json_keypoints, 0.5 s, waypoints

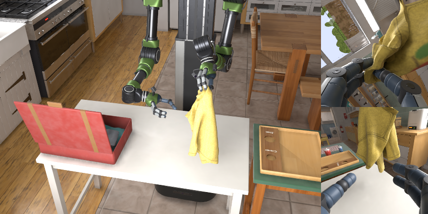R 543 -35 247, 50 85 -17, 86 -50 0, 60, tips 0 -39 145, 12 38 147, -12 38 146. L 655 149 463, 96 1 -28, -23 58 -78, 0, tips 0 4 145, 12 -8 147, -12 -9 148. Base. Camera 1936 265 1232, -80 -20 -56, -23 97 -1
{"right": {"points": [483.8, -137.0, 267.2, 509.1, -14.8, 246.7, 577.8, -54.9, 246.9], "thumb": [0.0, -39.0, 145.2], "index": [11.5, 37.5, 146.7], "middle": [-11.5, 37.8, 146.5]}, "left": {"points": [539.5, 148.0, 497.1, 652.4, 154.6, 455.5, 657.0, 143.0, 471.1], "thumb": [0.0, 3.5, 145.3], "index": [11.5, -8.1, 146.8], "middle": [-11.5, -8.5, 147.6]}, "base": [0.0, 0.0, 0.000]}

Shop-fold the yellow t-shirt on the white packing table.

{"right": {"points": [494.5, -136.4, 277.1, 519.6, -14.1, 256.5, 588.8, -54.5, 256.8], "thumb": [0.0, -39.3, 145.2], "index": [11.5, 37.8, 146.8], "middle": [-11.5, 38.1, 146.5]}, "left": {"points": [543.3, 147.4, 493.7, 656.5, 152.1, 452.7, 661.6, 146.0, 471.0], "thumb": [0.0, -27.2, 124.0], "index": [11.5, 16.2, 133.6], "middle": [-11.5, 18.0, 132.9]}, "base": [-0.2, 0.0, 0.000]}
